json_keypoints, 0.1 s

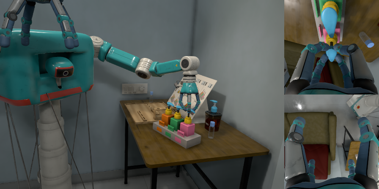R 514 -319 1215, 0 0 -100, 0 100 0, 126, tips 0 -73 123, 72 0 123, 0 72 123, -72 0 123. L 608 327 919, 10 -7 -99, -34 93 -11, 21, tips 0 15 123, 15 0 123, 0 -19 123, -19 0 123. Base. Camera 895 -562 1222, -51 82 -26, 84 53 3
{"right": {"points": [513.7, -318.6, 1335.5, 513.5, -391.6, 1215.5, 513.6, -245.5, 1215.5], "thumb": [0.0, -72.6, 123.2], "index": [72.4, 0.0, 123.3], "middle": [0.0, 72.4, 123.3], "ring": [-72.4, 0.0, 123.3]}, "left": {"points": [595.5, 335.7, 1038.5, 601.0, 345.7, 917.3, 615.0, 307.7, 921.6], "thumb": [0.0, 15.0, 122.9], "index": [15.4, 0.0, 122.8], "middle": [0.0, -19.3, 123.1], "ring": [-19.1, 0.0, 123.1]}, "base": [0.0, 0.0, 0.000]}

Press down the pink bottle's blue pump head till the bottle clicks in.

{"right": {"points": [512.9, -319.2, 1335.5, 512.8, -392.3, 1215.5, 512.9, -246.2, 1215.5]}, "left": {"points": [595.3, 336.0, 1040.8, 603.6, 339.0, 920.4, 612.5, 314.9, 923.2], "thumb": [0.0, 1.2, 115.9], "index": [-4.3, -1.0, 111.8], "middle": [-2.0, 3.7, 110.1], "ring": [2.7, -1.0, 111.1]}, "base": [-0.2, 0.1, 0.000]}
